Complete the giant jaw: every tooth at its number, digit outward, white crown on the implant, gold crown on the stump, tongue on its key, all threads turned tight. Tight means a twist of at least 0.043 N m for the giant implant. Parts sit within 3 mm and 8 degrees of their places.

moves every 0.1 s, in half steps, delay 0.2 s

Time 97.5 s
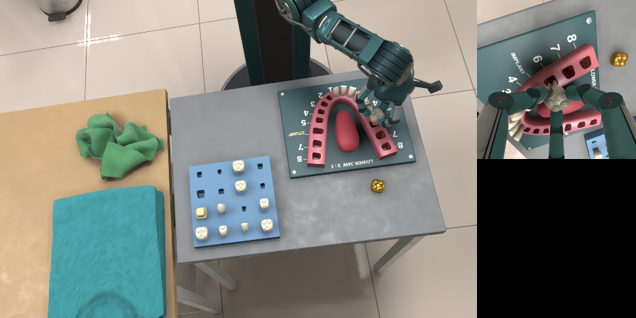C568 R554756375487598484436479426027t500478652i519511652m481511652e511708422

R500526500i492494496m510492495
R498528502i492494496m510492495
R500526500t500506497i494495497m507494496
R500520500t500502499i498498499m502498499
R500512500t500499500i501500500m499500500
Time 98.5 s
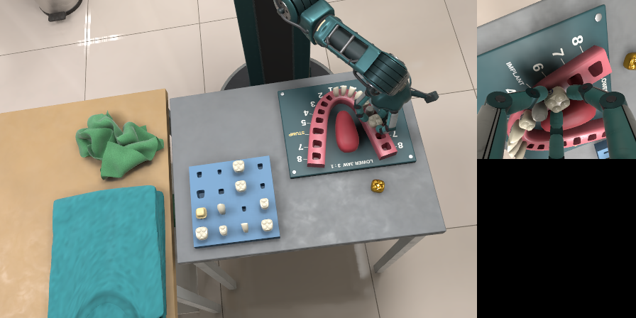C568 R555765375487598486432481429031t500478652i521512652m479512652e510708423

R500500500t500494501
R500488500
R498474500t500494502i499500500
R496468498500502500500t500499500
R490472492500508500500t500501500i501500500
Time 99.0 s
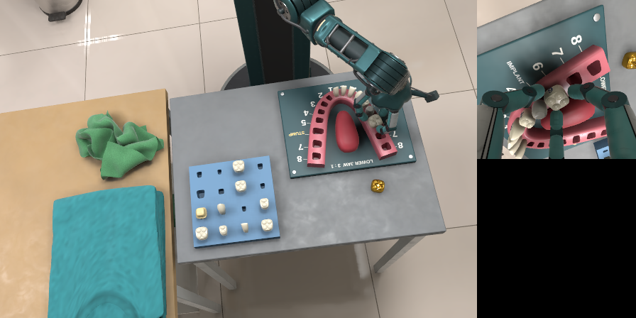C568 R555763375487598486432481429037t500472652i523513652m477513652e510708423

R472482476502520500500
R451494461504532498500t500503500i498499501m502499500
R431500443504546496500t500505500i497498500m504498500
R415502431502556496500t500505500i496498500
R405500425502562496500t500503500i498499500m502499500
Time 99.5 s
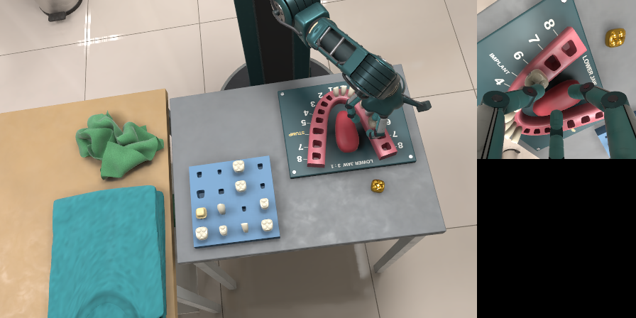C568 R547758369486599491419483443035t500474653i522513653m478513652e508708421

R403500423502564494500t500504498i495497498m505497498
R403498421500564494500t500502500i498499500m502499500
R403500423500564494500t500503499i497499499m503499499
R403500421498566494500t500505499i495497498m505497498
R403500421498566496500t500501500i499500500m501500500
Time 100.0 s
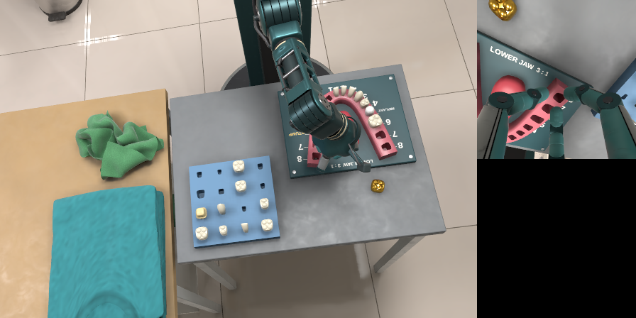C568 R521758348489599501401490498024t500480652i517510652m483510652e499706413

R403498423496564496500t500503499i496498499m504498499
R403498423496564496500t500497501i503502502m497502502
R403500423496564496500
R405500423494562496500
R415500431494558498500
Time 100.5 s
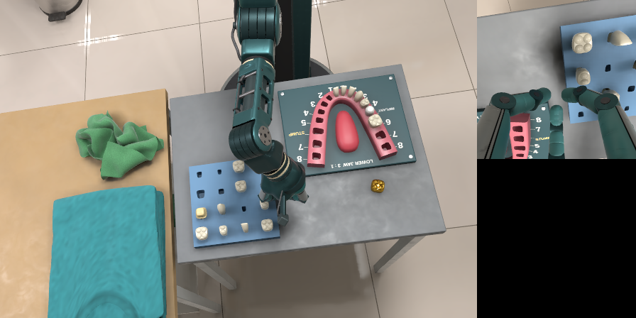C568 R494758327497600504418495557019t500482652i515509652m485509652e489701402

R429500443494548498500
R449508459494534500500
R472514474496520502500
R490510488498508502500
R498502498
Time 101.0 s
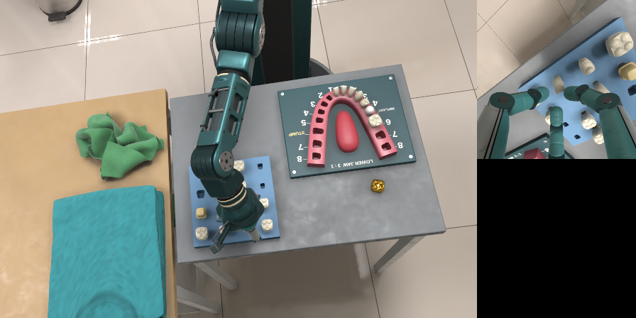C568 R475759311501600501451499587024t500480652i518510653m483510652e480691390

hold
R500500500500500500500
hold
hold
R502506500
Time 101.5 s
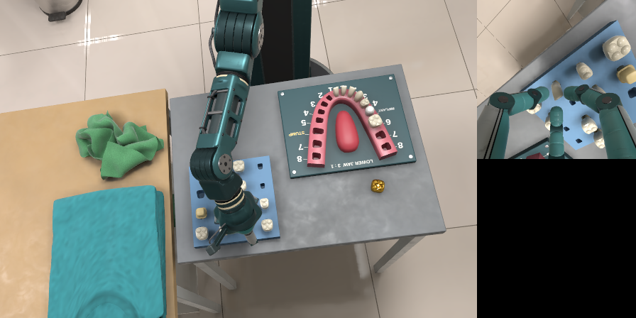C568 R474760311500600501453500588024t500480652i518510653m483510652e479690389

R504514502498500500500
R504524500
R502530500t500502500i497499500m502499500
R500526500t500504500i496497500m504497500
R500518500t500504500i495497500
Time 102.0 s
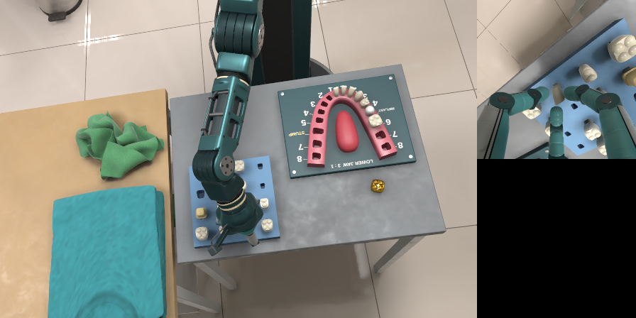C568 R474764311500600500453500588024t500480652i517510653m482510653e479690389

R500508500t500504500i495497500m505497500
Rt500504500i495497500m505497500
Rt500501500i499499499m501499499
R500498500t500503499i495497497m505497497
R500484500t500506496i490494494m509495494
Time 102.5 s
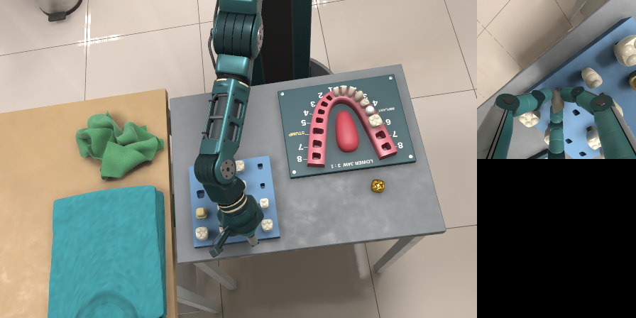C568 R474767311500600500453501588014t500485653i513507654m487508654e479689388

R502464500t500508495i488493493m512493493
R504444506500498502500t500508496
R510434518500496502500t500507497m511494494
R527452542500492500500
R543476565502486500500
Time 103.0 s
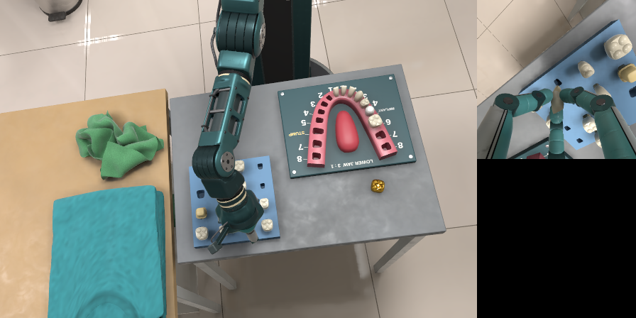C568 R475758311500600499452500588012t500485651i512507652m488507652e480692391

R557494587502482500500
R567500603502478500500
R573502611502476498500
R574502613502476498500
R574502613502476500500
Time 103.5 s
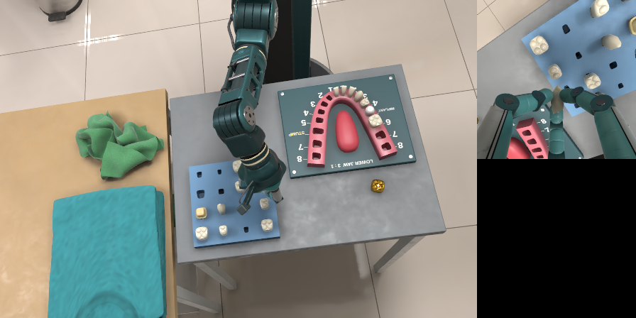C568 R489753333500600499439500579012t500485652i512507652m488507652e486705409

R573502611502476500500
R574502613502476500500
R573502611502476498500
R573502611502476498500
R571502609502476498500
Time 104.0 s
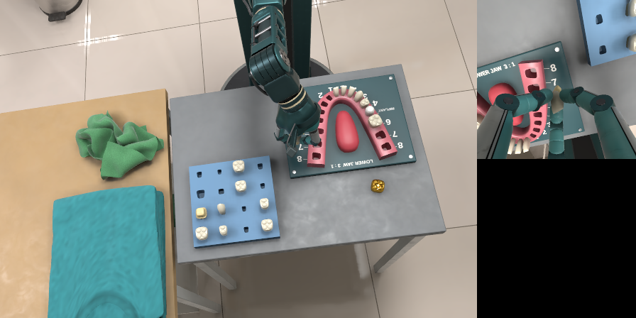C568 R509753364499600499423500564012t500485652i512507652m488507652e492713437

R565506601502478500500
R557512587502480500500
R541520563502486498500
R525524538502492498500
R512516516500496498500
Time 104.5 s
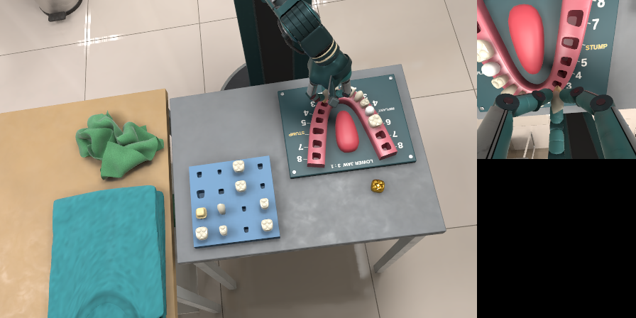C568 R526754391499600499412499547012t500485652i512507652m488507652e488712458

R504506504
hold
R500502500
hold
hold
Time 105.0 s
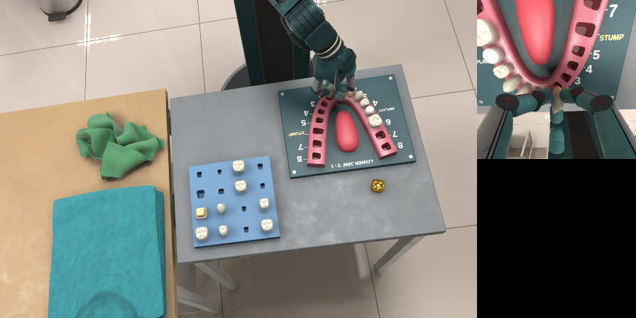C568 R528757394500600499410500544012t500485652i512507652m488507652e485711461

R500502500500500496500
R500508502498500494500
R500518502
R500526500500500498500
R500530500
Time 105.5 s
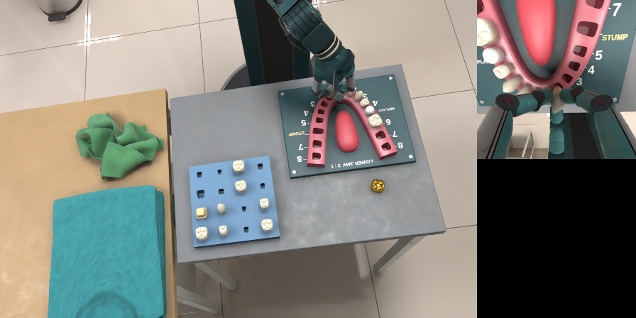C568 R528759394503600499410503544012t500485652i512507652m488507652e485711462

R500528500t500506498i492495496m508495496
R500520500t500502499i497498499m503498499
R500512502t500499500i501500500m499500500
R500506500t500498500m499501500
Rt500498500i501501500m498501500
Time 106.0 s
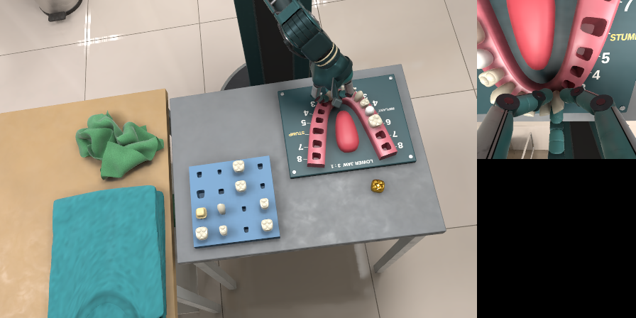C568 R528765394503600499410503544013t500485652i512507653m487508652e485711463

Rt500497500i502501500m498501500
hold
R500498500t500499500i502501500m498501500
R500484500i502501500
R500468500t500499500i504502500m497502500
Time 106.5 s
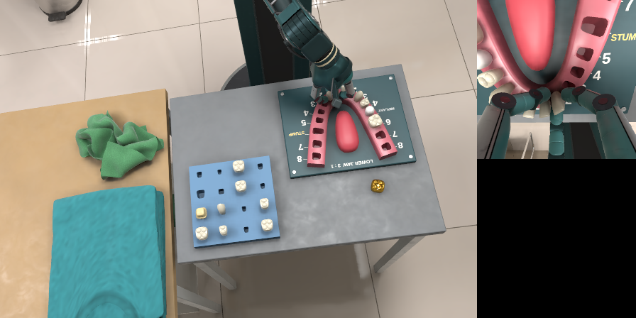C568 R528766394503600499411503544018t500481652i514508652m485509652e485711463

R496462496t500498500
R490468488500502500500
R472482470500506500500
R453494449500510502500t500499500
R433500427500514502500
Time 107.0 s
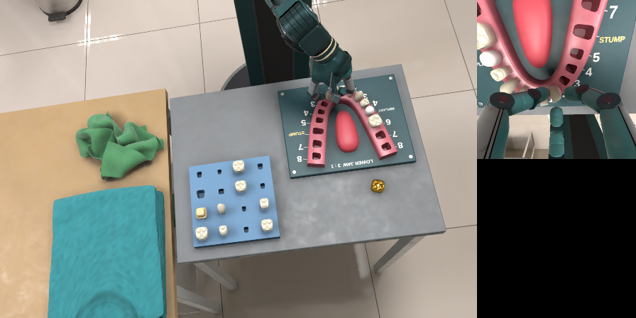C568 R526758392504600499411504545025t500480652i518510652m482511652e485711463

R417502411502516502500
R409500403502518502500
R407500401500518502500
R405500401500518502500
R407500403500518504500
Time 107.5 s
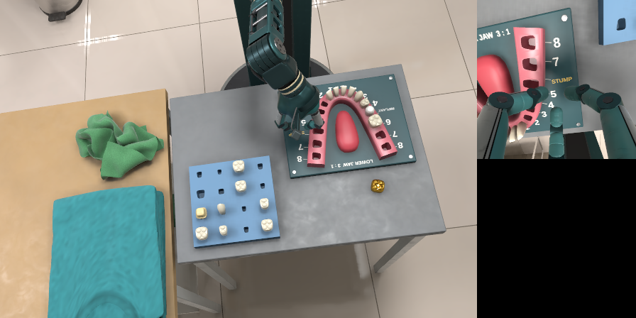C568 R506758370503600499419503558025t500479652i518511652m482511652e492713448

R409498403500520504500
R409498403500520504500
R409500403500518502500
R409500403500518502500
R415498411498516502500
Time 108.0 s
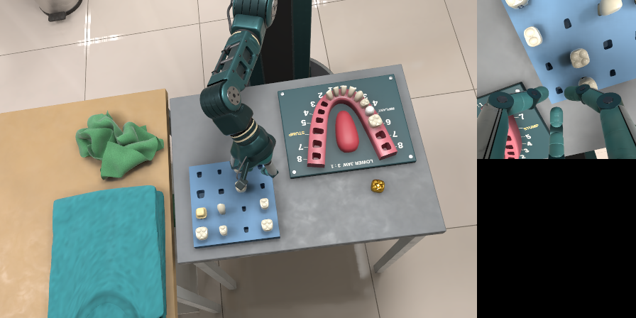C568 R480758343501600500430501572025t500479652i518511652m482511652e486709422

R427500423498514502500
R449506447498512502500
R472512468
R490510486500502502500
R498504496
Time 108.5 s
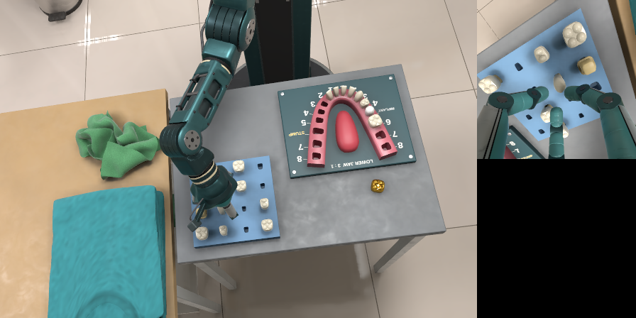C568 R461759324501600500440500580025t500479652i518511652m482511652e474697400

hold
hold
R500506500498500500500
R500514500
R500524500498502500500
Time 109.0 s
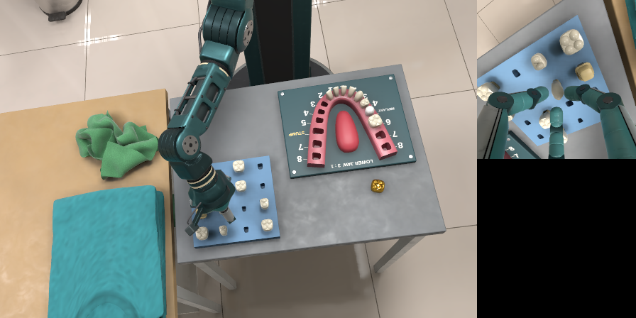C568 R460760322500600500441500581025t500479652i518511652m482511652e473695397

R502530498t500502500i498499500m502499500
R502526500t500504500i496498500m504498500
R500516500
R500508500t500504500i496498500m504498500
Rt500504501i496498500m504498500
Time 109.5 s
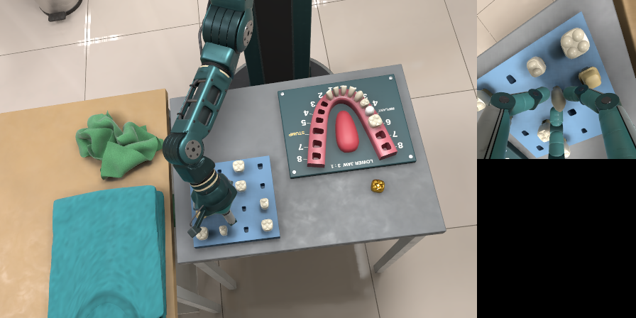C568 R460766322500600499441501581020t500482652i516509652m484509652e473695397

Rt500499501i499500500m501500500
R500498500t500502498i495497497m505497497
R500486500t500505496i491495495m509495495
R500468502t500508496i489494494m511494494
R506448506500498500500
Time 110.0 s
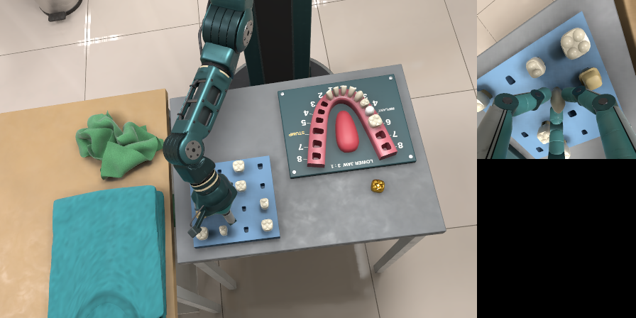C568 R460766322500600499441501581016t500483652i514508652m486508652e473695397

R514436514500494500500
R530454534502486500500
R549478551502478500500
R569494569500472500500
R581498583500466500500
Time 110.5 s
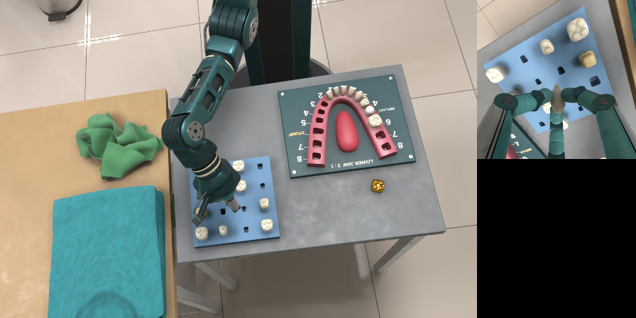C568 R465754327500600499435501576014t500485651i514508652m487508652e475699402

R587500591502464500500
R589502591502464500500
R589502591502462498500
R589502591502462498500
R589502591502462500500
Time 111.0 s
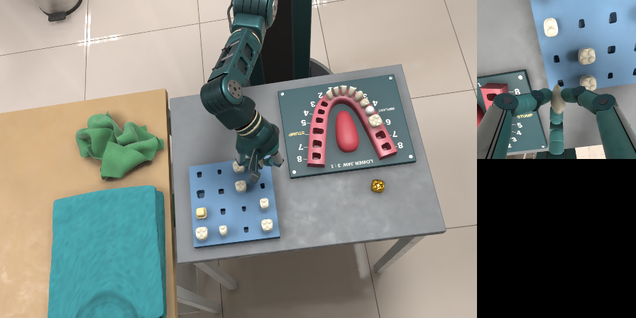C568 R487753351499600498415500552014t500485651i514508652m487508652e486709421

R587502591502464500500
R587502591502464498500
R587502589502462498500
R579504581502466498500
R567506569502472498500
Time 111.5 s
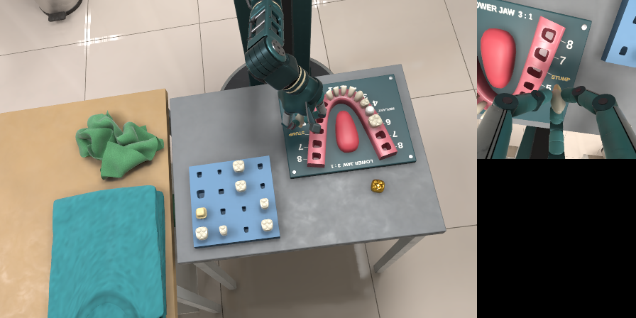C568 R511753376500600499402500519014t500485651i514508652m487508652e492713442

R549514547500480498500
R530520528500488498500
R514516512
hold
R500500500
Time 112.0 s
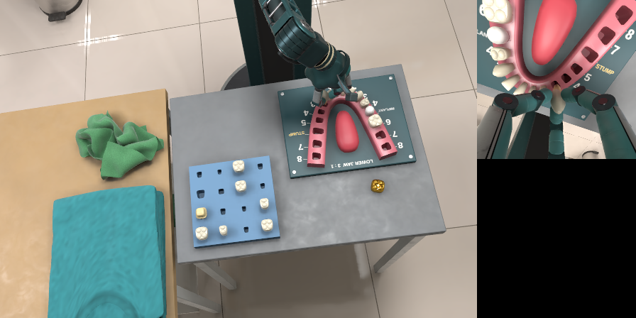C568 R525756390500600499400500499014t500485651i514508652m487508652e490713452

hold
R500500500502498500500
R498504502502492498500
R498510502502488496500
R498518502
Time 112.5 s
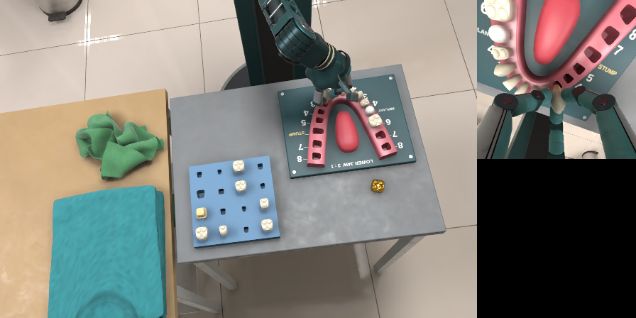C568 R525757390501600500400501498014t500485651i514508652m487508652e490713452

R500526500
R500528500
R500528500500498500500t500505498i492495496m507496496
R500520500t500502499i497498499m502499499
R500512500t500499500i501500500m499500500
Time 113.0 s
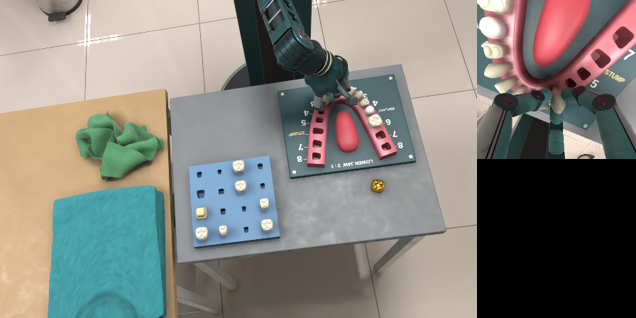C568 R525763390502600501400502493014t500485651i514508652m487508652e490713452

Rt500499500i501501500m499501500
Rt500498500i502501500m499501500
R500502500t500498500i502501500m498501500
Rt500498500
R500498500t500498500
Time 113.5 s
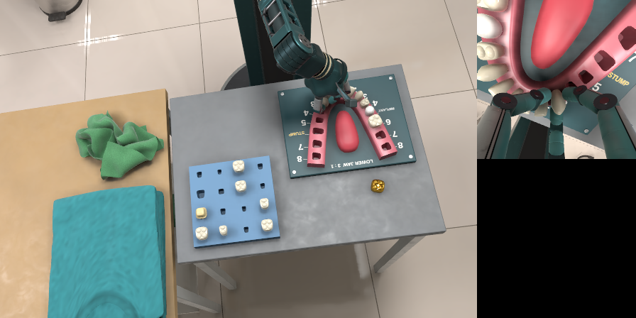C568 R525765390502600501400502493019t500483651i516509652m485509652e490713453

R500484500t500498500
R500470500t500498500i501501500m499501500
R498462496500502500500i502501500m498501500
R492462490500504500500t500499501
R480476474500510500500t500499501
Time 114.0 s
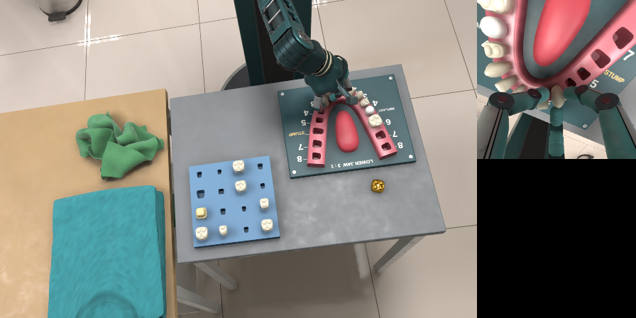C568 R524761390502600501400502493023t500480651i517510652m483510652e490713452

R465492454498516500500t500499501
R447500433498524500500
R433500415498530500500
R427500407496534500500
R425500405496534500500
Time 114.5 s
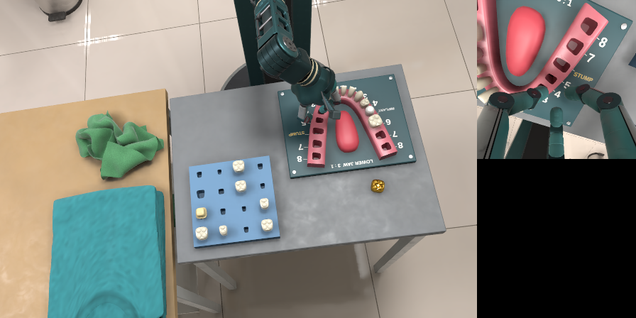C568 R515757378503600499400503509026t500479653i518511652m482511652e492713446

R423500403496534500500
R423500403496536502500
R423500403496536502500
R425500403494536502500
R425500403494536502500
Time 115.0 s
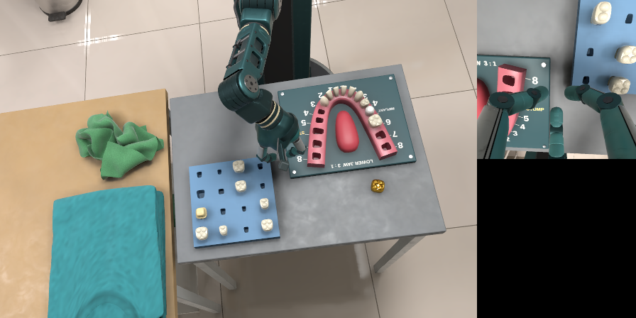C568 R494757351502600496409504541026t500479653i518511652m482511652e489711427

R425498403494536502500
R425498403496534504500
R427500405496534504500
R433502413496532502500
R443504427496526502500
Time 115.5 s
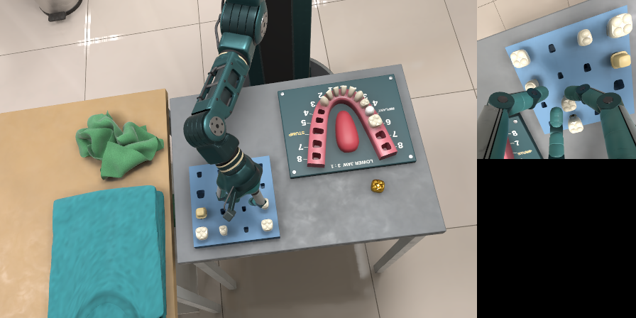C568 R473757324499600493427504568026t500479653i519511652m482511652e480702406

R461510449496518502500
R480516470496512502500
R492512488
R500504496
hold
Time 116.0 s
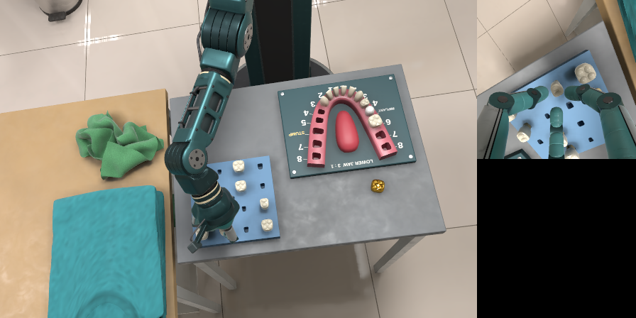C568 R461759310497600491441505581026t500479653i519511652m482511652e474690391

hold
R500506500
R500514498500500502500
R500524498
R502532500t500503500i498499500m502499500
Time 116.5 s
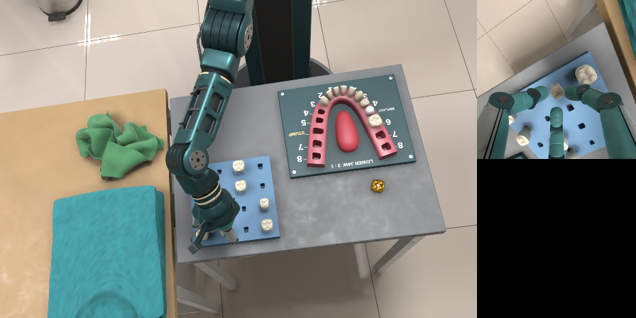C568 R461760309496599490441505581026t500479653i519511652m482511652e473690391

R502526500t500505500i496497500m504498500
R500516498t500505500
R500508500t500505500i495497500m504498500
R500504502t500501500i499499500m501500500
Rt500503498i495497497m505497497
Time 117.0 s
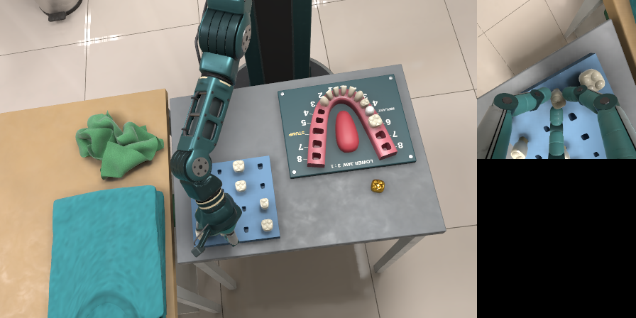C568 R461767309495599491441505581019t500483653i516509653m484509653e473687388

R500498500t500507496i491495494m509495495
R500484498500498500500t500509495i488493493m511494494
R500468500t500508496i489494494
R506454508500498500500
R514448518500494500500t500507497
